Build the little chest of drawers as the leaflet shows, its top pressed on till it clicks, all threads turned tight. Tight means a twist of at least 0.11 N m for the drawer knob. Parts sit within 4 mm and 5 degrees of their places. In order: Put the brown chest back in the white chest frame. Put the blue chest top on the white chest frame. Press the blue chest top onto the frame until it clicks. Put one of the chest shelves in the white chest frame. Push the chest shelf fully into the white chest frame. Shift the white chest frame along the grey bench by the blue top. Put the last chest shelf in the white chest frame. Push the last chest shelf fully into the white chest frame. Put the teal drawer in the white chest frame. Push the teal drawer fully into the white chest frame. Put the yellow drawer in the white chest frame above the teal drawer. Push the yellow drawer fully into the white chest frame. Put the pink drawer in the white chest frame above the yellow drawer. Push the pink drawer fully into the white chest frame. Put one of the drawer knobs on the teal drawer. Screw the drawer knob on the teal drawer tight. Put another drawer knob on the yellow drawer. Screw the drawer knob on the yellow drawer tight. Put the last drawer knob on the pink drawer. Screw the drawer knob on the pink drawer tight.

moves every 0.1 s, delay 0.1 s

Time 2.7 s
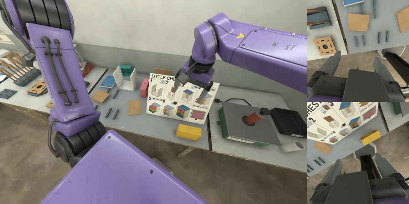C555 R536582320500600500583500445094e585526251 L379598363500600500583500445094e444516317

hold
Le497498497
Le492495493
R500500500500500500460 Le488493488
R500500500500500500460 L509499499
R500500499500500500476 L523498498
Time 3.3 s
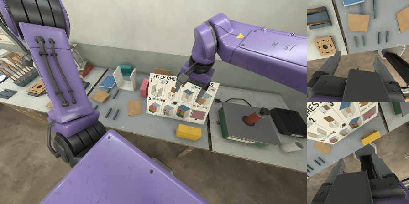C555 R536583320500600500583500445064e584526251 L379598363500600500584500445094e442515315

L544497498e534489491
L563496497e548488487
R502500500 L576496496e556488482
L581496495e556490476
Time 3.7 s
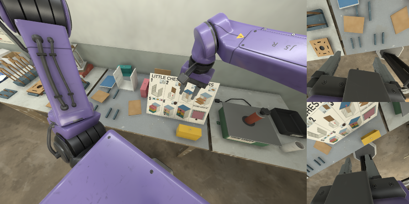C555 R536582319500600500583500445040e585526251 L390597363500600500583500445094e450512311

L582496494e555492472
L582496495e552496470
L582496495e549499469
L583496495e544500467
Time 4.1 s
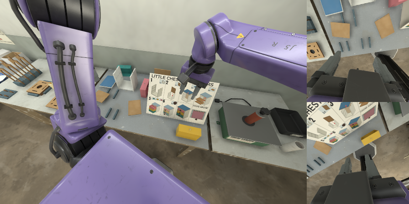C555 R536582320500600500583500445040e584526251 L417596362499600500583501445094e468509303

L583496495e538501465
L583496495e532501465
L582496495e518498465
L582496495e502492467
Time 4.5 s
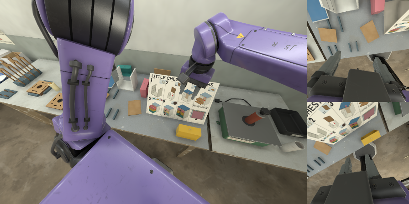C555 R536582320500600500583500445040e584526251 L444595360499600500584501445094e482509292

L582496496e493490472
L581495496e487490480
L573495497e485491488
L561496497e485493495
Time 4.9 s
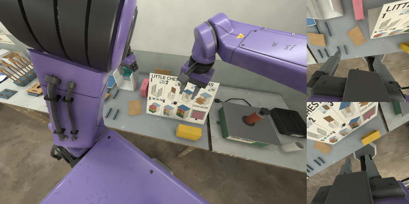C555 R536582320500600500583500445040e585526251 L470594359498600500584501445094e483507282

L542497498e490495499
L523498499
hold
hold
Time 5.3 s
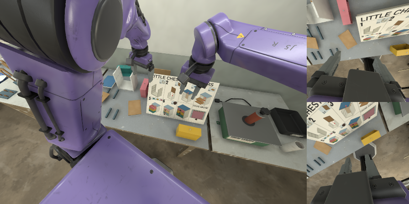C555 R536582320500600500583500445040e584526251 L486593358499600500584501445094e480505281

hold
hold
B499500504
B498500511
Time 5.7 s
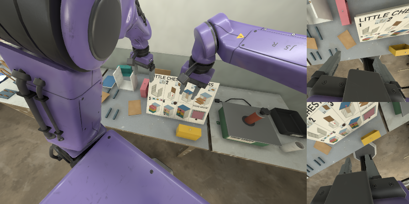C555 R536583320500600500583500445040e585526251 L487593358500600500583500445094e480505281

B497500521
B496500529
B495500536
R498500500 B494500543
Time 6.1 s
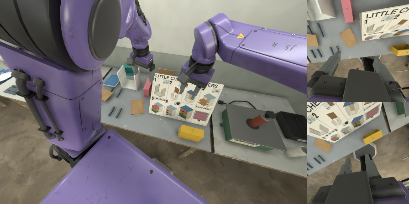C555 R536583320500600500583500445040e584526251 L487593358500600500583500445094e479505281

L499500500 B492500551
B491500558
R499499500 B490499564
L498499499 B490499569
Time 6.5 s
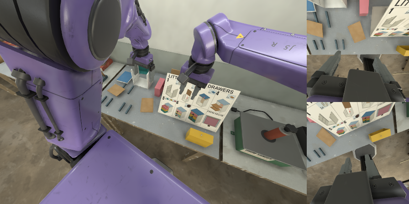C555 R536583320500600500583500445040e584526251 L487593358500600500583500445094e479505281

B489499574
B488499578
B487499582
R499500499 L499500499 B487499585
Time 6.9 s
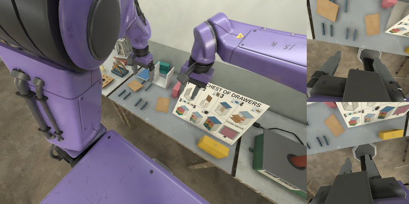C555 R536582320500600500583500445040e584526251 L487593358500600500583500445094e479505281

B487499588
B487499590
B486499591
B486499591
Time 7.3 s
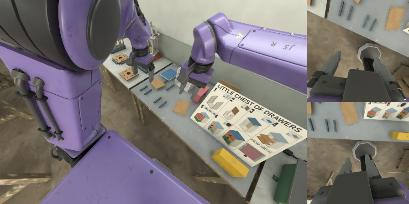C555 R536583320500600500583500445040e584526251 L487593358500600500583500445094e479505281

B486499590
R499499499 B487499589
B487499587
B487499585
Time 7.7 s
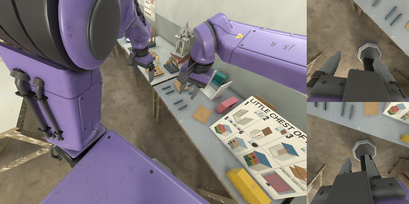C555 R536583320500600500583500445040e584526251 L487593358500600500583500445094e480505281

B488499581
B489499576
R501500499 B489499571
B490499566
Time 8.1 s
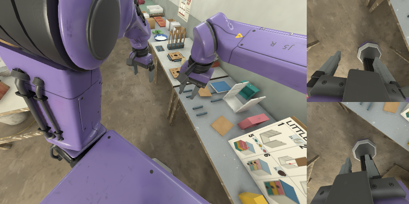C555 R536582320500600500583500445040e584526251 L487593358500600500583500445094e480505281

B491499560
B492499553
L502500500 B493499546
B494499539
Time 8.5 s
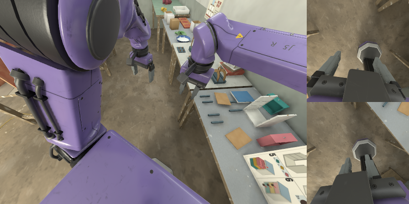C555 R536582320500600500583500445040e584526251 L487593358500600500583500445094e480505281

B495499532
B496499524
R501500499 B498499515
R502500499 L502500500 B499499507
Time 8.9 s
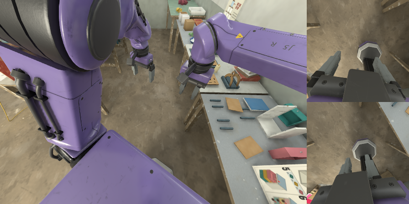C555 R536582320500600500583500445040e584526251 L487593358500600500583500445094e480505281

B504499500
B514499494
B528499488
B540499486
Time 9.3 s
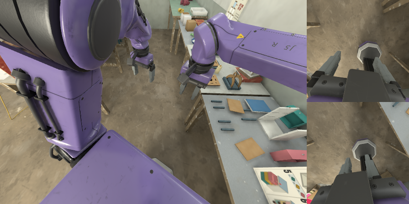C554 R536582320500600500583500445040e585526252 L487593358500600500583500445094e481505282

B551499483
L502502504500500500500 B559499478
L501500501 B565498474
B569498472
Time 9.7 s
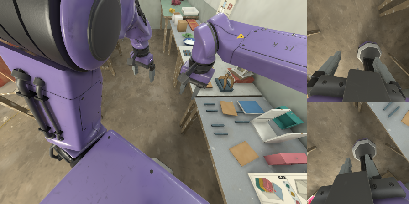C555 R536582320500600500583500445040e585526251 L487593358500600500583500445094e480505281

B571498471
R502500500 B569498472
B565499472
B559499476
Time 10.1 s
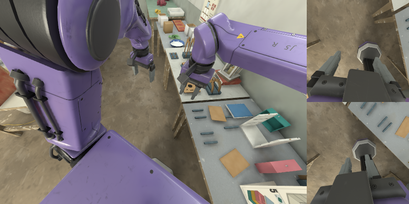C555 R536583319500600500583500445040e584526251 L487593358500600500583500445094e479505280

B551499479
B541499482
R498499498 B529500488
L498499498 B516500494
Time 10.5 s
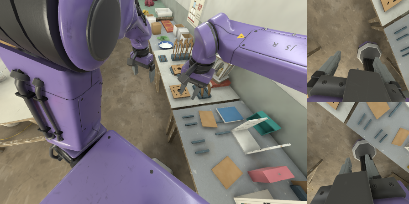C555 R536583319500600500583500445040e584526250 L487593358500600500583500445094e479505280

hold
hold
hold
hold
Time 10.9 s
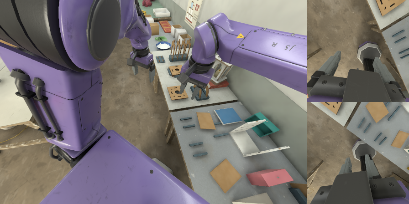C555 R536583320500600500583500445040e585526251 L487593358500600500583500445094e480505281

hold
hold
hold
hold
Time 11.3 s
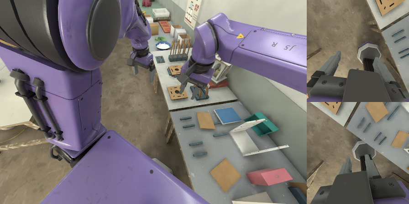C555 R536583320500600500583500445040e584526251 L487593358500600500583500445094e479505280

R510503491500505500500
R524508483500512500500
R542514471500520500500
R554517462500526500500
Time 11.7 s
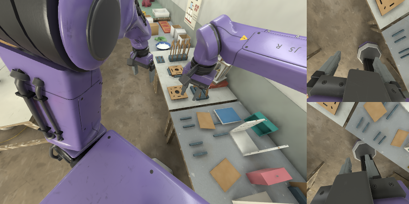C555 R539583318500600500581500441040e588526249 L487593358500600500583500445094e480505281

R561518457500529500500
R564519455500531500500
R565520455500531500500
R565520456499532500500
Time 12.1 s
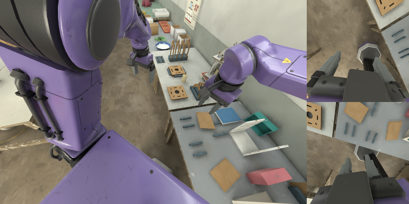C555 R557589305500600501559501419040e603528235 L487593358500600500583500445094e479505281

R566520456499532500500
R567519457499532500500
R567519457499531499500
R567519457499531499500
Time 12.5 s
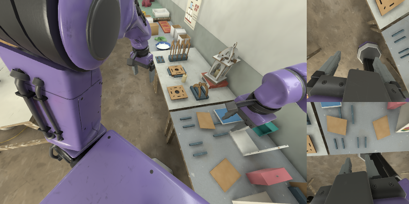C555 R579596291499600501526501404040e615533215 L487593358500600500583500445094e479505281

R567519457499531499500
R567520457499532500500
R567520458499532500500
R568520458499532499500
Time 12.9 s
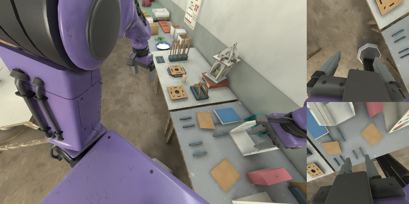C555 R601602277500600501491501400040e621543195 L487593358500600500583500445094e479505281

R568519458499531499500
R568519458499531499500
R568519458499532499500
R569520459499532499500
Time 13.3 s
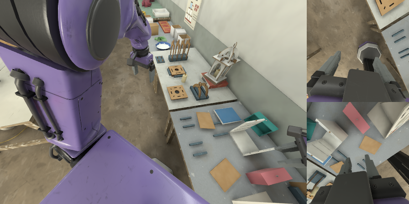C555 R623609263499600501457501410040e622556179 L487593358500600500583500445094e479505281

R569520459499532499500
R570520459499531499500
R570520459499532499500
R570519459499532500500
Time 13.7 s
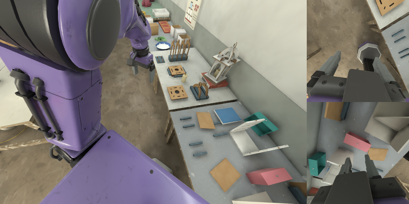C555 R645615250499600501428500431040e620569170 L487593358500600500583500445094e479505281

R569519459499532499500
R567518461499530499500
R558516467499526499500
R546512474499520499500
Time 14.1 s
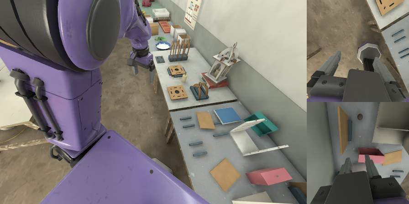C555 R668622238499600501408500461040e619572169 L487593358500600500583500445094e479505281

R529507484499513499500
hold
R506500497500502499500
hold
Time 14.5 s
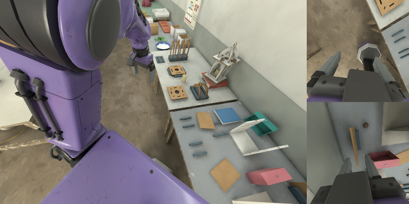C555 R679625231499600500402499478040e620569171 L487593358500600500583500445094e479505281

hold
R500499500
R500505500
R501516501500501500500
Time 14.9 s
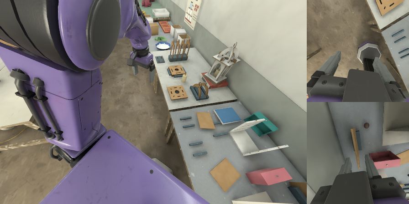C555 R680625231500600500402500478040e620569171 L487593358500600500583500445094e479505281

R502527500500502500500
R503534501500503500500
R503532500
R502526500
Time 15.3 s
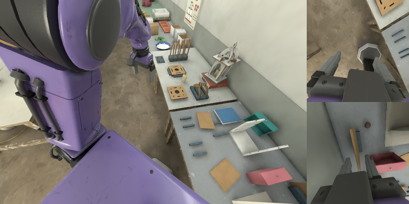C555 R681634231500600500402500481040e621568172 L487593358500600500583500445094e480505281

R501516500
hold
hold
hold
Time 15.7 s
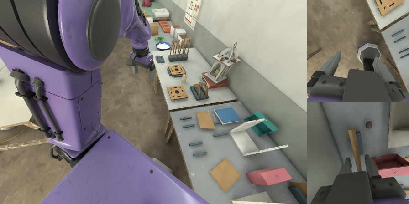C555 R681639231500600500402500481040e622568174 L487593358500600500583500445094e479505281

R500500500500500500460
hold
hold
hold
